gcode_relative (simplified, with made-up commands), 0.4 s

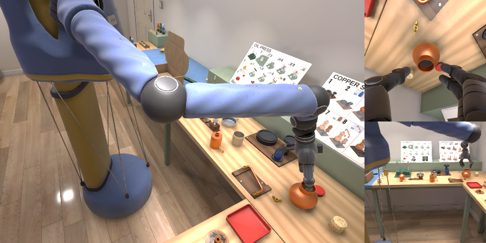R 985 -570 144, 36 -14 -92, 34 94 -1, 71, tips 0 -47 176, 15 46 178, -15 46 178. Base. Camera 488 -1093 765, 1 81 -59, 100 2 4

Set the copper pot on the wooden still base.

G91 G1 X12.8 Y-3.0 Z-36.9 A0.0 B0.0 C0.0 S63.1
M100 (thumb) 0.0 4.7 -0.5
M100 (index) 0.0 -4.4 -0.5
M100 (middle) 0.0 -4.4 -0.5
